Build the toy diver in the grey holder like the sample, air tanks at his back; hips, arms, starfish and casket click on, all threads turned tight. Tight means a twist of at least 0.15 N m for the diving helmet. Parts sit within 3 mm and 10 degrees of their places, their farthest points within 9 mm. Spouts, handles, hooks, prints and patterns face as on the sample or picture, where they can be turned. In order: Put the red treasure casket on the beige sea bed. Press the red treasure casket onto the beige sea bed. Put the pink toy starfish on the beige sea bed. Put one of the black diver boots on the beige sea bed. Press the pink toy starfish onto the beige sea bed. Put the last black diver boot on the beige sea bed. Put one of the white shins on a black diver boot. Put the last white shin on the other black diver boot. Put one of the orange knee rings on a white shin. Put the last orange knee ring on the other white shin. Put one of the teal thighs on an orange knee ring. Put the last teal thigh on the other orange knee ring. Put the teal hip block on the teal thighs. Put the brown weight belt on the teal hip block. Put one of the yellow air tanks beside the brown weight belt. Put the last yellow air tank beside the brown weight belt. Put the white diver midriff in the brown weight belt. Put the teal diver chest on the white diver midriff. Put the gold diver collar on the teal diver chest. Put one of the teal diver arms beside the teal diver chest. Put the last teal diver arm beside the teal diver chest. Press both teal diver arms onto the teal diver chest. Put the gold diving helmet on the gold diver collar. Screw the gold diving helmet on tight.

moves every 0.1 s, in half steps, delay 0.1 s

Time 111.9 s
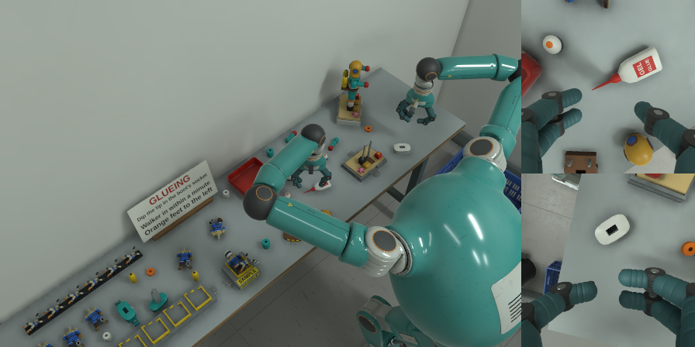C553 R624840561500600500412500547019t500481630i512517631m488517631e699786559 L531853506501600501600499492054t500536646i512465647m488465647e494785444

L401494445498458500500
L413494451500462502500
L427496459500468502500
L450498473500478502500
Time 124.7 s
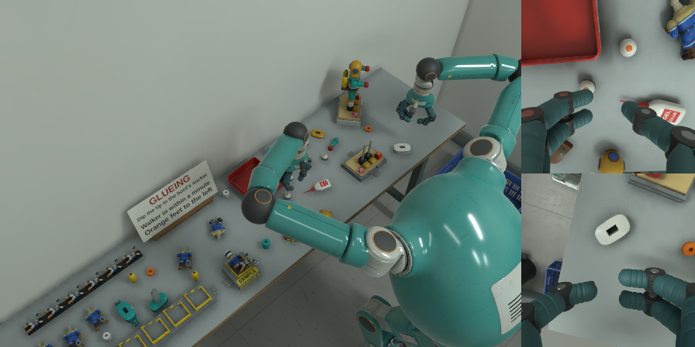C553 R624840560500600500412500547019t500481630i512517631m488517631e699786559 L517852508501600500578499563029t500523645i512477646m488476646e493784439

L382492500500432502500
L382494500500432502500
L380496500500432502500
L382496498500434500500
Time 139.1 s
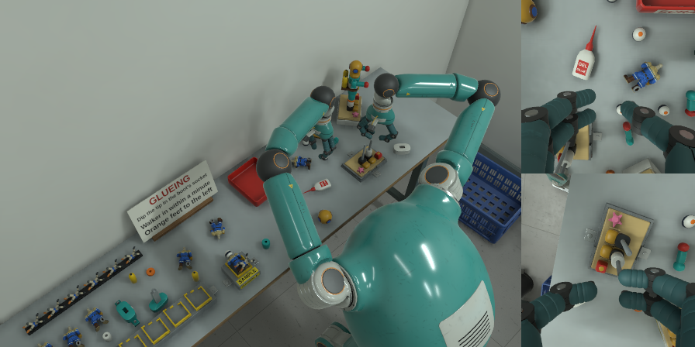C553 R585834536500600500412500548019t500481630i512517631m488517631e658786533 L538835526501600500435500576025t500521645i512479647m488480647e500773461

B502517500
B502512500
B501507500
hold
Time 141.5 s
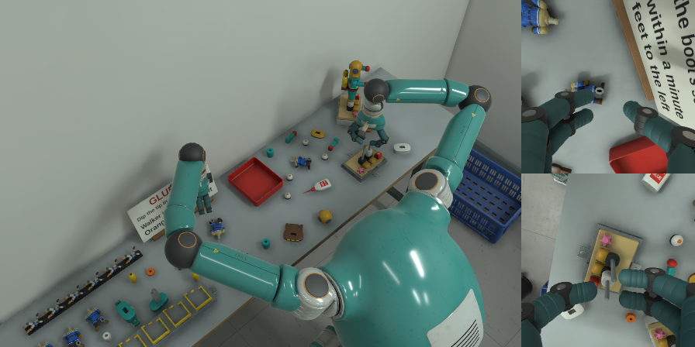C553 R580834532500600500412500548019t500481630i512517631m488517631e653786530 L445842480500600500477500597030t500524645i512477647m488477647e448780405

L419508415500518500500e489506428
L425508409500516502500e495502422
L431508405500516502500e499502422
L437508401500518500500
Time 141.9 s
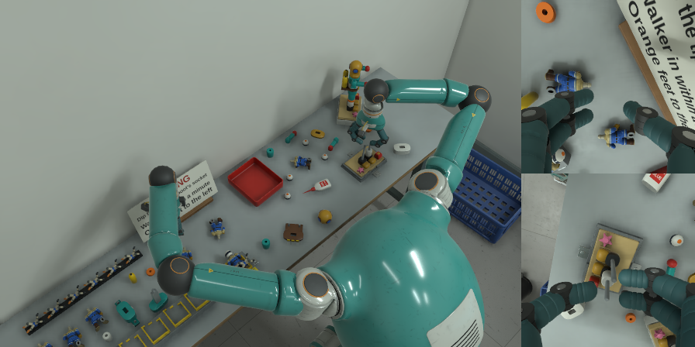C553 R580834532500600500412500548019t500481630i512517631m488517631e653786530 L425844459500600500492500600030t500524645i512477647m488477647e445782384

L438508399500518500500
L440510397500516500500
L440510397498516500500
L440508397498518502500
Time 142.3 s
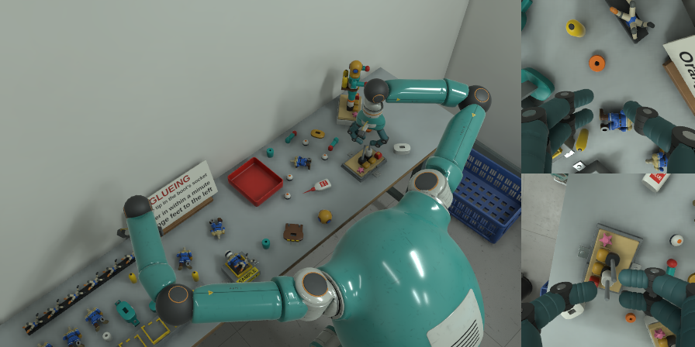C553 R580834532500600500412500548019t500481630i512517631m488517631e653786530 L411846436501600500505500600030t500524645i512477647m488477647e447784368

L440508399500518502500
L440508399500516500500
L440508397500516500500
L440508397500518502500
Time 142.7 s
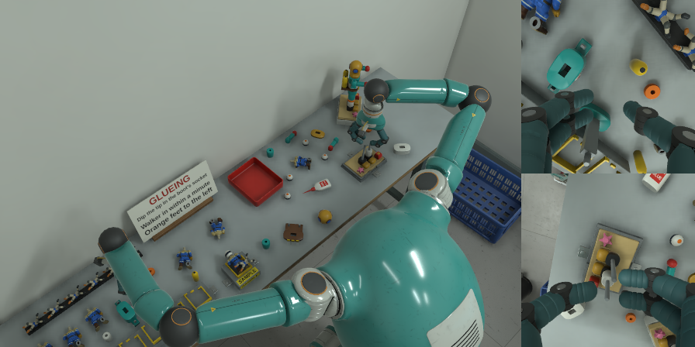C553 R580834532500600500412500548019t500481630i512517631m488517631e653786530 L398847413500600500518500598030t500524645i512477647m488477647e450786358

L443508401500518502500
L447508411500514500500
L455506423498512500500
L469504446498510502500
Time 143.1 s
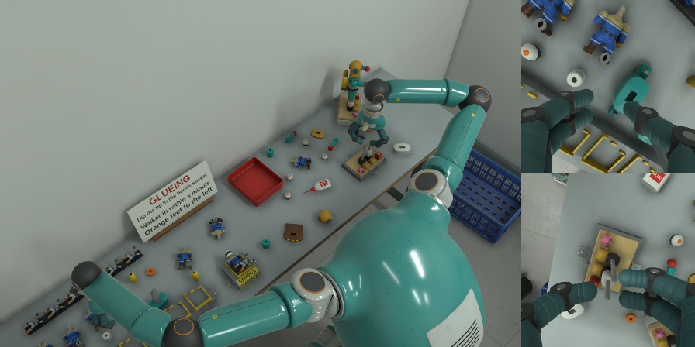C553 R580834532500600500412500548019t500481630i512517631m488517631e653786530 L388849394500600501528499596030t500524645i512477647m488477647e451787355

L482504468500506502500
L490502486
hold
hold
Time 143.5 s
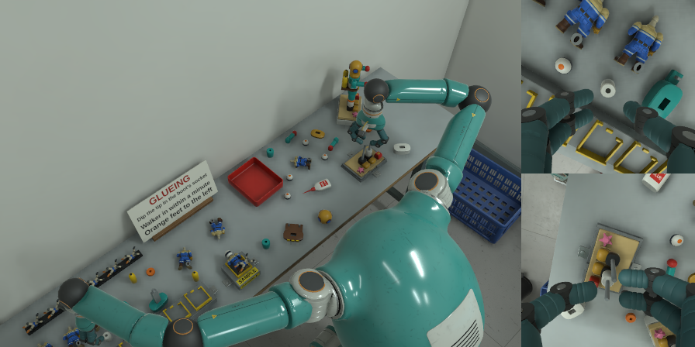C553 R580834532500600500412500548019t500481630i512517631m488517631e653786530 L383850386500600500533500594030t500524645i512477647m488477647e451787355

hold
L502508500
L502518500
L500534500498500500500
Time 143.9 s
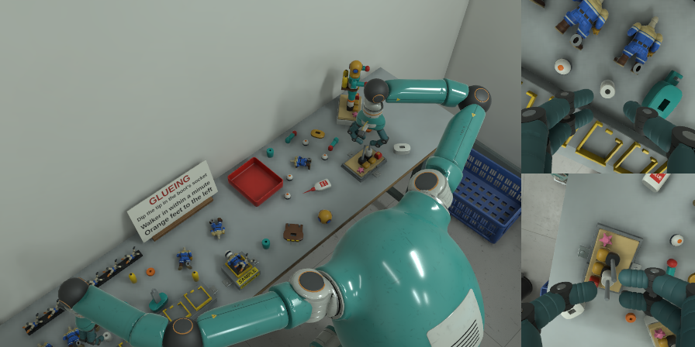C553 R580834532500600500412500548019t500481630i512517631m488517631e653786530 L383850386500600500533500594030t500524645i512477647m488477647e451787355

L500546502
L500546502
L500542502t500497500i500503500m500503500
L500532500t500497499i500504499m500504499e496500508
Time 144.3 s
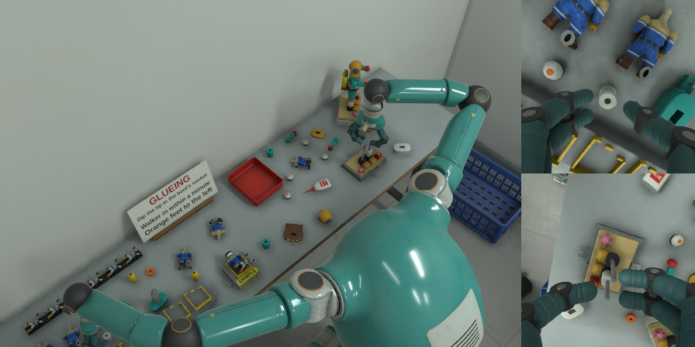C553 R580834532500600500412500548019t500481630i512517631m488517631e653786530 L383860386500600499533501594030t500524645i512477647m488477647e450789356

L500520500t500497500i500502500m500502500
Lt500497499i500503499m500503499
Lt500500501i500499500m500499500
Li500499500m500499500
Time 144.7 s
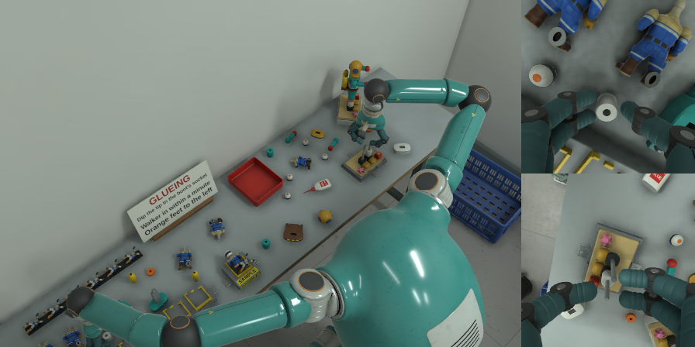C553 R580834532500600500412500548019t500481630i512517631m488517631e653786530 L383864386500600499533501594024t500521645i512480647m488480647e450789357

L500500500t500496500i500504500m500504500
Lt500495500
Lt500494500
Lt500495500i500505500m500505500
Lt500495500i500505500m500505500
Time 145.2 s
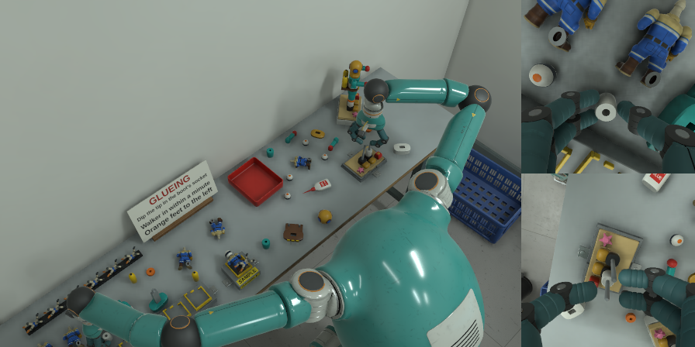C553 R580834532500600500412500548019t500481630i512517631m488517631e653786530 L383864386500600499533501594016t500517646i512484646m488483646e450789357

Lt500501500i500502500m500499500
Lt500496498i500502499m500502499
Lt500491496i500504497m500505497
Lt500489496i500505498m500507498
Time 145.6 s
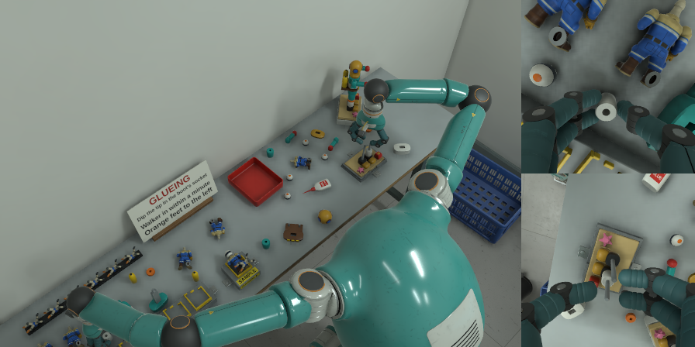C553 R580834532500600500412500548019t500481630i512517631m488517631e653786530 L383864386500600499533501594015t500517646i512485647m488484647e450789357

Lt500493497m500505498
L500494500
L500484500t500494498m500506498
L500468500
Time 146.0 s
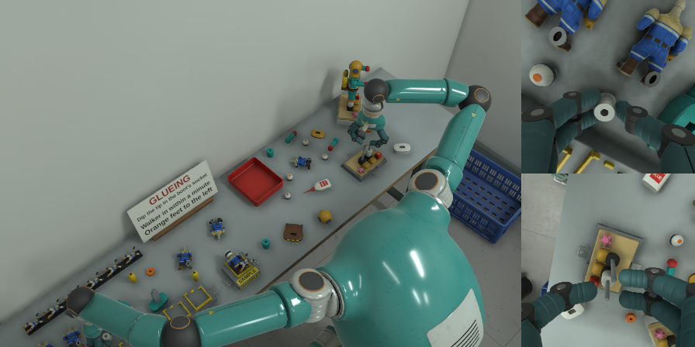C553 R580834532500600500412500548019t500481630i512517631m488517631e653786530 L383864386500600499533501594012t500514645i512485646m488484646e450789357

L500452500
L500448500t500493497
L500458500i500506498m500506498
L500474500t500492497
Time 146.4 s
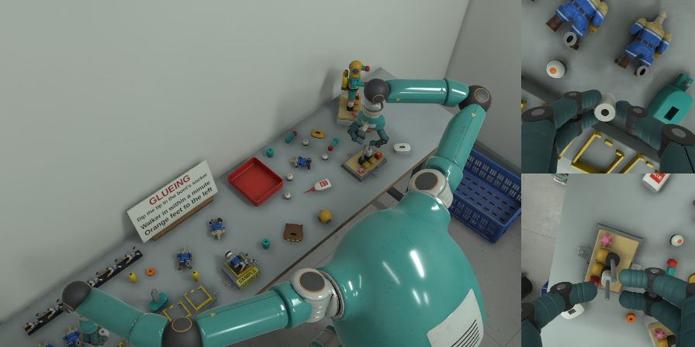C553 R580834532500600500412500548019t500481630i512517631m488517631e653786530 L383853386500600500533501594012t500515645i512485646m488485646e451787356

Lm500507498
hold
hold
Li500507497
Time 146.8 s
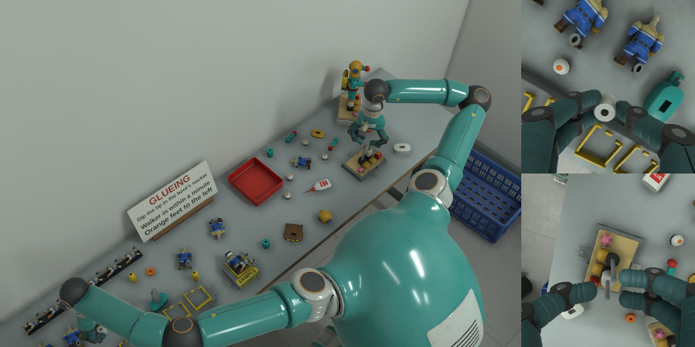C553 R580834532500600500412500548019t500481630i512517631m488517631e653786530 L383851386500600499533501594012t500514645i512485646m488485646e451787355

L500500500t500492497
L496498506
L492494510t500491497
L488492514m500507497
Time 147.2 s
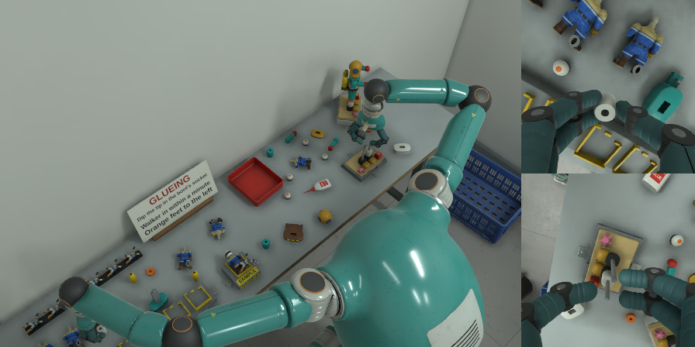C553 R580834532500600500412500548019t500481630i512517631m488517631e653786530 L382850387500600499533501594012t500515645i512486646m488485646e450787357

L488490516
L488490516
L486488516
L486488516
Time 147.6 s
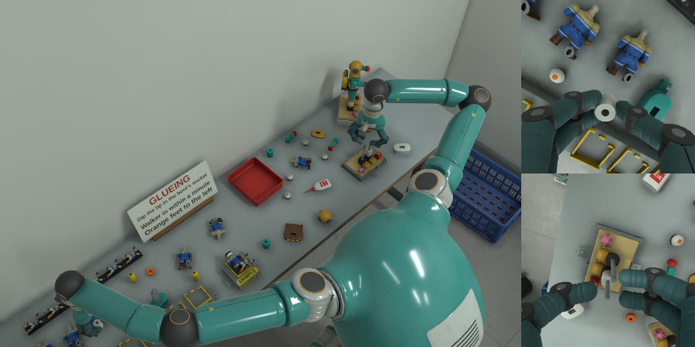C553 R580834532500600500412500548019t500481630i512517631m488517631e653786530 L379849390500600499533501595012t500515645i512486646m488485646e449787361

L488490516
L486490516
L486490514
L488490514
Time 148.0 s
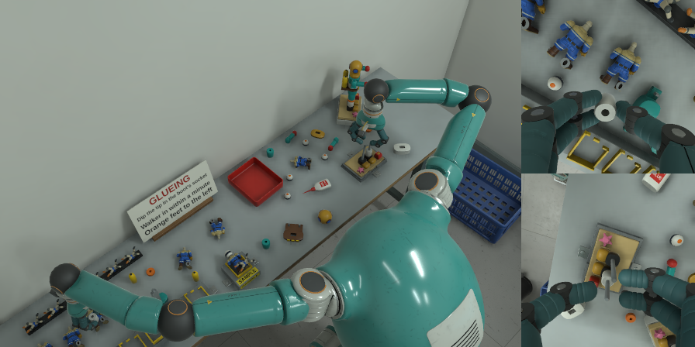C553 R580834532500600500412500548019t500481630i512517631m488517631e653786530 L376846394500600499533500595012t500515645i512486646m488485646e447788366

L490492512502500500500
hold
L498498500
hold
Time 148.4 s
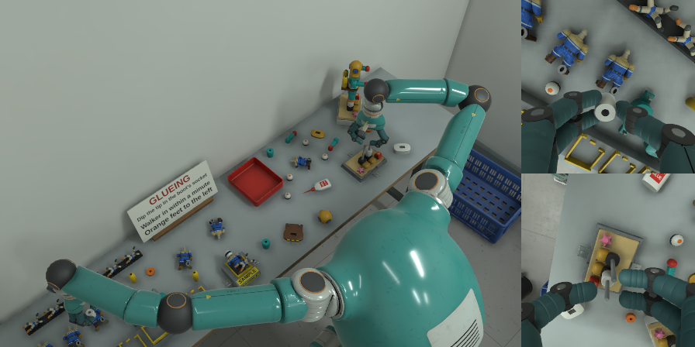C553 R580834532500600500412500548019t500481630i512517631m488517631e653786530 L375845396500600500533500595012t500515645i512486646m488485646e445788371

hold
hold
B500497500
B500491500
B500484500
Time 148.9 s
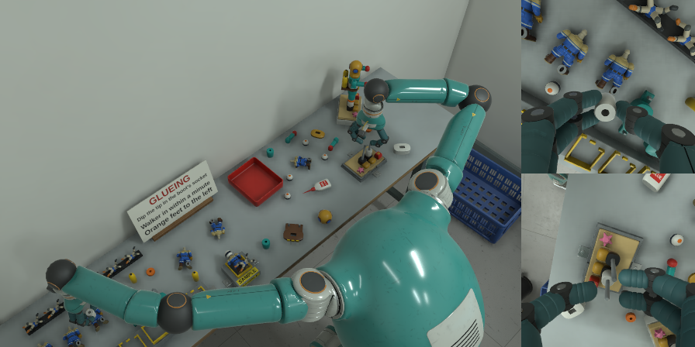C553 R580833533500600500412500548019t500481630i512517631m488517631e655786531 L376845396500600500533499594012t500515645i512486646m488485646e447788372

B501478500
B501473500
B500470500
B500467501
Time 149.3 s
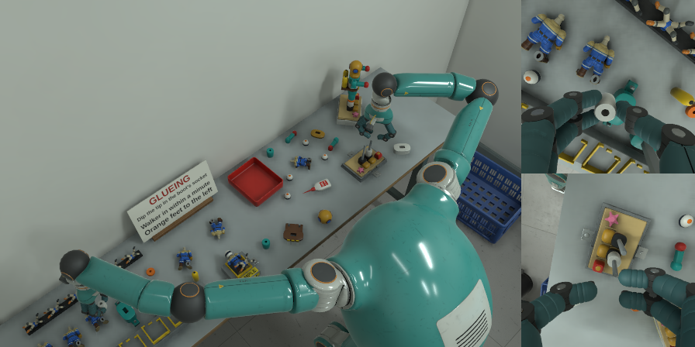C553 R588834540500600500412500548019t500481630i512517631m488517631e660786537 L383845403500600500533500594012t500515645i512486646m488485646e452788377

B500466501
B501467500
B501469500
B500472500
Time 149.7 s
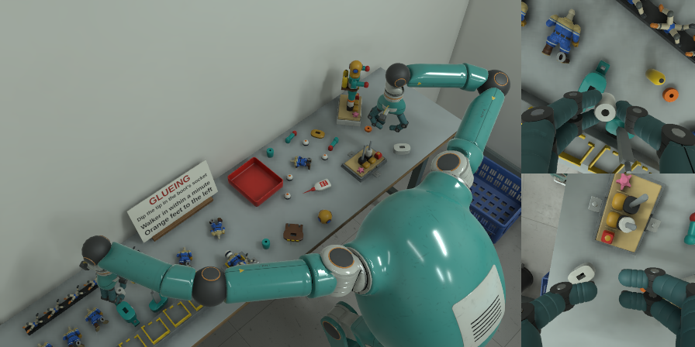C553 R599834549500600500412500548019t500481630i512517631m488517631e671786546 L394844413500600500533500595012t500515645i512486646m488485646e464788387

B500477500
B500482500
B500488500
B500494500
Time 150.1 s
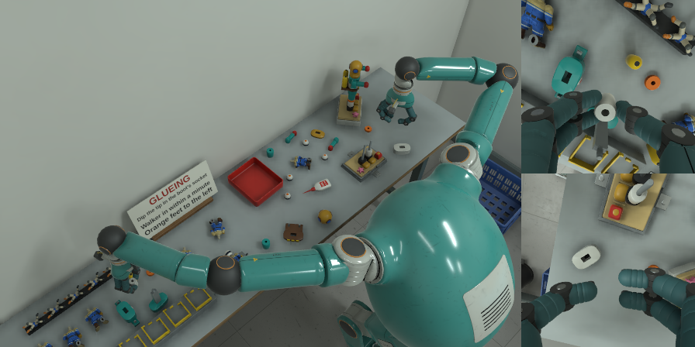C553 R606834556500600500412500547019t500481630i512517631m488517631e680786553 L402844419500600500533500595012t500515645i512486646m488485646e472788394

hold
hold
hold
hold
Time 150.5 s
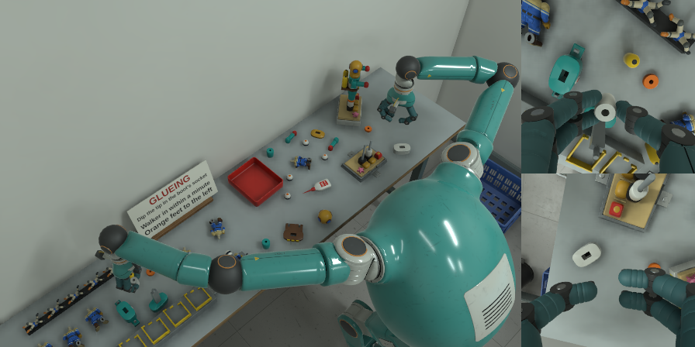C553 R607834556500600500412500547019t500481630i512517631m488517631e681786554 L402845419500600500533500595012t500515645i512486646m488485646e473788395

hold
R498500502500510500500t500495500i500505500m500505500 L510498506500498500500
R496500506500522500500 L524498516500496500500
R492502512500538500500 L544496529500492500500
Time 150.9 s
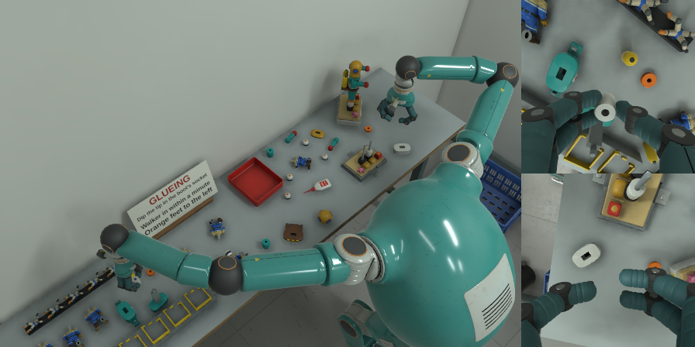C553 R606834557500600500416500554025t500478630i512520631m488520631e680786555 L405844421500600500531500595012t500515645i512486646m488485646e474788392

R488504516500556500500 L565494543500490500500
R486504520500572500500 L583492555500486500500
R484502522502582500500 L595490563500484498500
R482502524502588500500 L599490565500484498500
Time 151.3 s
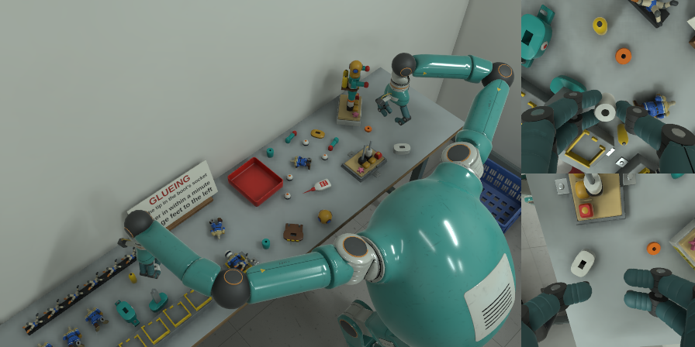C553 R603834561500600500454500589029t500476630i512522631m488522631e677788557 L422843432499600500522500598012t500515645i512486646m488485646e478785382

R482504524502588500500 L599492567500484498500
R484504524502588500500 L601492567500484498500
R484504524502588500500e482500508 L601490567500484498500
R482504524500588500500 L599490565502484498500
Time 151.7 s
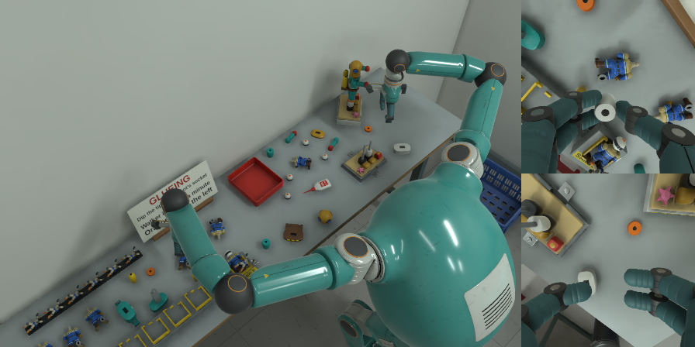C553 R600835566500600500520500598029t500476630i512522631m488522631e673789560 L444841447499600500510500600012t500515645i512486646m488485646e479784381

R482502524502588500500 L599492565500484498500
R482502524502588500500 L599492565500484498500e491488534
R482504524502586500500 L599490565500484498500e491482542
R484508522502582500500 L599490565500484498500
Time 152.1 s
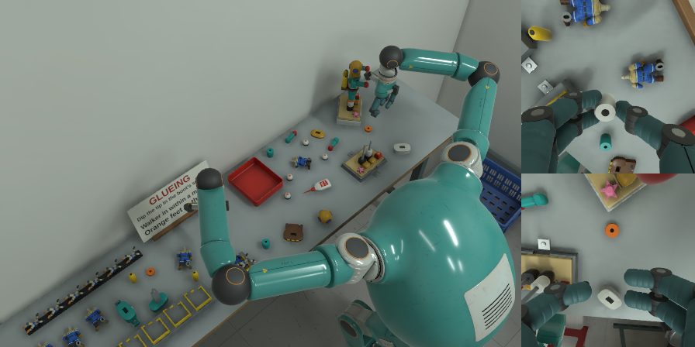C553 R596836572500600500576500564029t500476630i512522631m488522631e668790562 L466838461499600500498500600012t500515645i512486646m488485646e477782388

R484514520502580500500 L599492565500484498500
R484528520500578500500 L597490567500482498500
R486546522500574500500 L597490567500482498500
R490566516502558500500e494514504 L599492565500484498500e497482584
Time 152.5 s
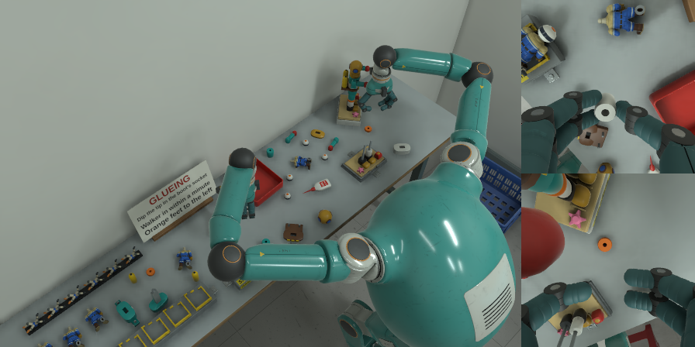C553 R593840576500600500598500517029t500476630i512522631m488522631e666792563 L485837474500600500486500599012t500515645i512486646m488485646e475780398

R492574510502538500500 L599490565502484500500e505476588
R496558504500518500500 L599490565500484500500e511476596
R500536502500506500500 L599490565500484498500e520478602
R500518502 L597490567502484498500e525480598
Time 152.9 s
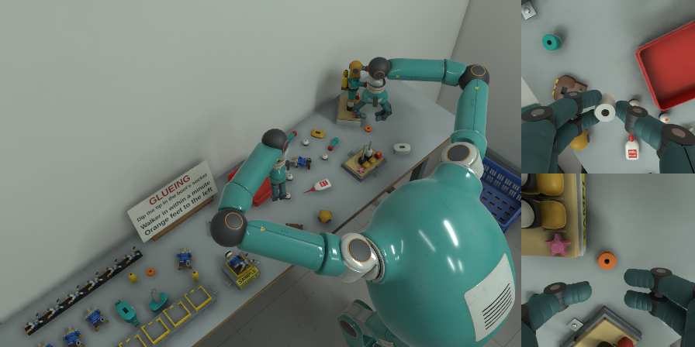C553 R591854578500600500600500493029t500476630i512522631m488522631e664796564 L507835489499600499475500597012t500515645i512486646m488485646e475775419

R500506500 L597492565500484500500e536480601
L599490565500482500500e543480599
L599490565502482500500e551482595
L599490565502484498500e559484591
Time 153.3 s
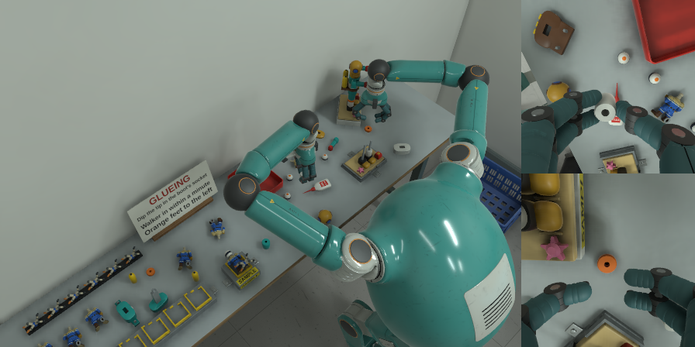C553 R591855578500600500600500493029t500476630i512522631m488522631e664797564 L529833503499600500462500593012t500515645i512486646m488485646e483770441

L597492565500484498500e567484587
L595492563500484500500
L593492561500486500500
L579492551502488500500
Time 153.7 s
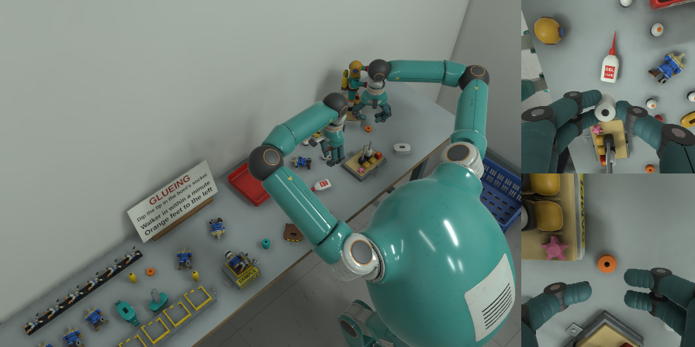C553 R591855578500600500600500493029t500476630i512522631m488522631e664796564 L550831518500600499451500587012t500515645i512486646m488485646e498767461

L561494539502490500500
L550496533502492498500
L544498529500492498500
L542498529500492500500
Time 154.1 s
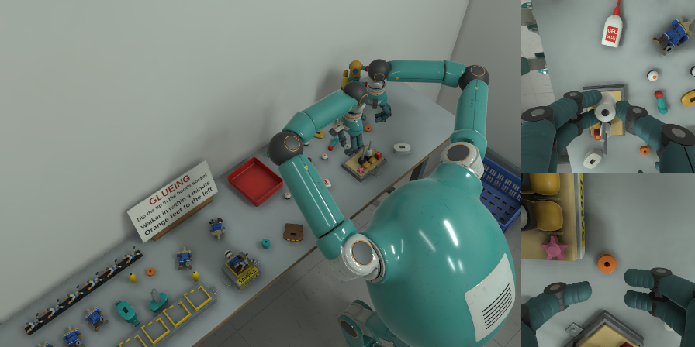C553 R591855578500600500600500493029t500476630i512522631m488522631e664796564 L565830527500600499444501583012t500515645i512486646m488485646e514767474

L544498529502494500500
L544500529502494500500
L544502529500492500500
L542506527500492500500
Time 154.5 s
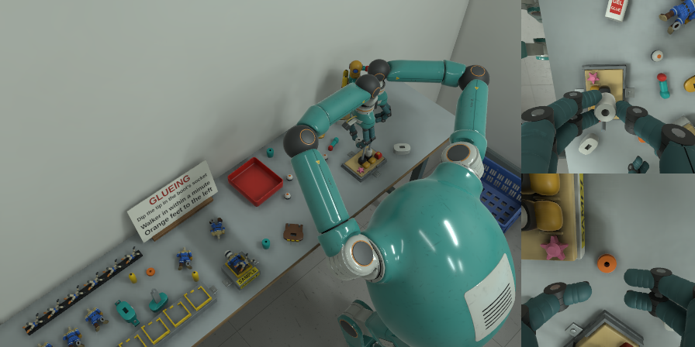C553 R591855578500600500600500493029t500476630i512522631m488522631e664796564 L575829534500600500440500580012t500515645i512486646m488485646e524768480

L540508527502492500500
L530514522502492500500
L520516512500494500500
L508512506
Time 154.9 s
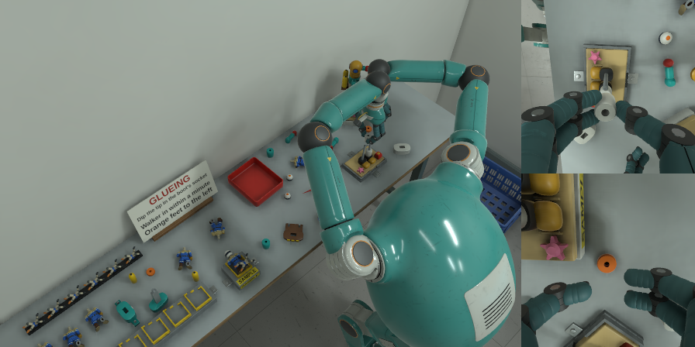C553 R591855578500600500600500493029t500476630i512522631m488522631e664796564 L581832538500600500436500577012t500515645i512486646m488485646e531770483

L502504502
hold
hold
R500508500 L494502494
R500518500 L488504490
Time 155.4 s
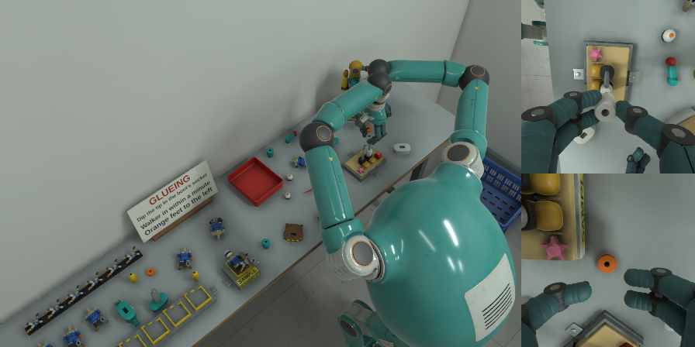C553 R591855578500600500600500493029t500476630i512522631m488522631e664796564 L582833539500600500435500576012t500515645i512486646m488485646e532770484

R500534500 L486506490
R500546500 L490506492
R500548500 L494508494
R500542500 L498510498
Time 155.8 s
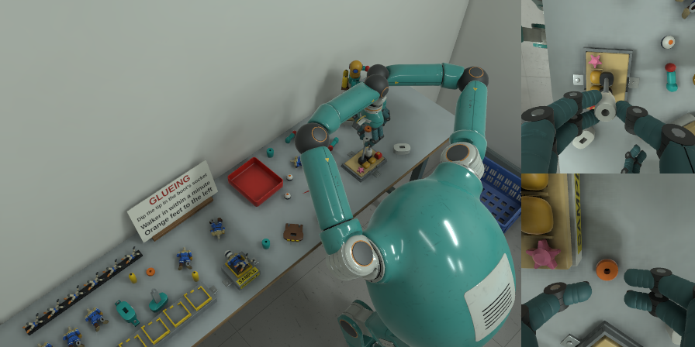C553 R591864578500600500600500493029t500476630i512522631m488522631e664800565 L580834537500600500435500576012t500515645i512486646m488485646e529770482

R500530502 L500512500
R500520502 L502510500
R502510500
L500502500
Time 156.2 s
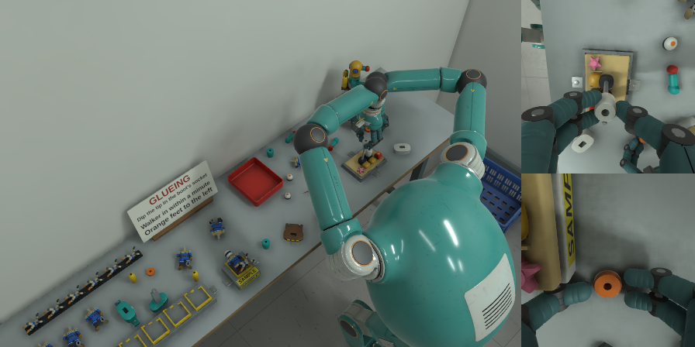C553 R592870578500600500600500493029t500476630i512522631m488522631e664802565 L580836537500600500435500576012t500515645i512486646m488485646e528771483

hold
hold
L500510500
R500500498t500506500i500495500m500495500 L500524500
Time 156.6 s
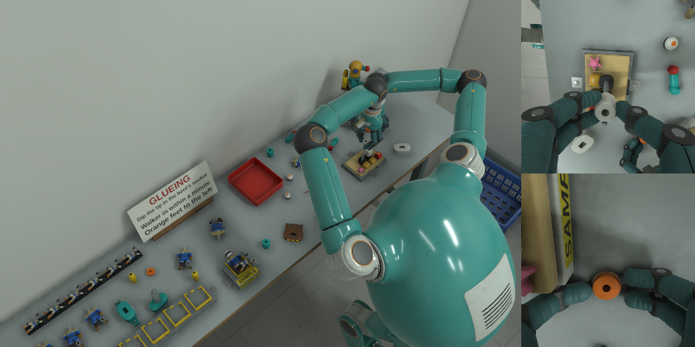C553 R592870578500600500600500493029t500476630i512522631m488522631e664802565 L580837537500600500435500576012t500515645i512486646m488485646e528772483

Rt500507500 L500544500
Ri500495500m500495500 L500556500
Rt500501500m500495500 L500558500e498520506
R502500500t500497499i500500499m500495499 L500550500
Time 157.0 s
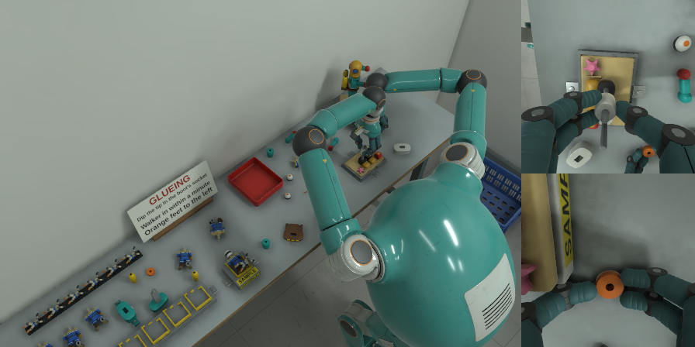C553 R592870578500600500600500493020t500482630i512519631m488518631e664802565 L580847536500600500435500576012t500515645i512486646m488485646e528775484

Rm500495500 L500536500
Rm500498500 L500522500t500493497i500505499m500505499
Rt500503499i500497499m500499499 Lt500497499i500502499m500502499
Rt500504499 L500502500500498500500t500501500i500499500m500499500
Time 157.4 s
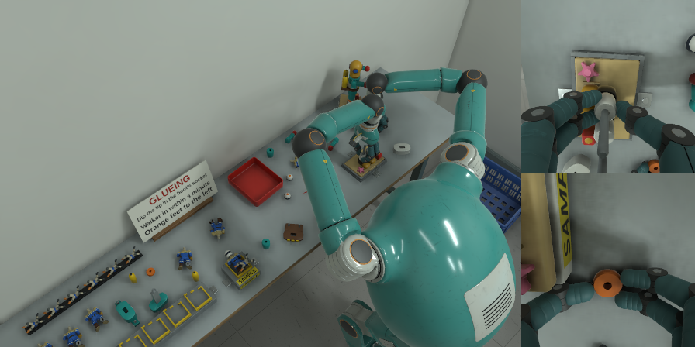C553 R592870578500600500600500493021t500479629i512519630m488513631e664802565 L580854536500600500435500576012t500515645i512485646m488485646e528779485

Rt500504499i500496499m500499499 Lt500502500i500498500m500498500
Rt500503499 Lt500503500i500497500m500497500
Rt500503499 Lt500504500i500496500m500496500
Ri500496499
